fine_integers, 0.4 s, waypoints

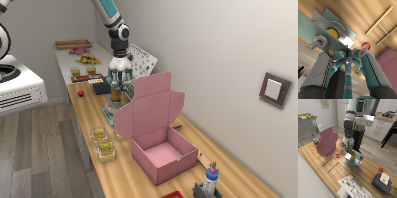R 537 49 200, 0 0 -100, -54 -84 0, 25, tips 0 -19 146, 17 -8 145, 14 15 146, -10 19 146, -20 -4 145. Base. Camera 1 -688 606, 62 63 -46, 72 -69 3
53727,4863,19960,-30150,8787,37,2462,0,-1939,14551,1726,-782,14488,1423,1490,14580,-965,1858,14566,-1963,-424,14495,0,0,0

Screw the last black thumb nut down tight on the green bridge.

53762,4858,20063,-28269,13725,62,843,0,-918,14036,694,32,13784,93,553,13760,-586,292,13756,-492,-689,13792,-4,4,0
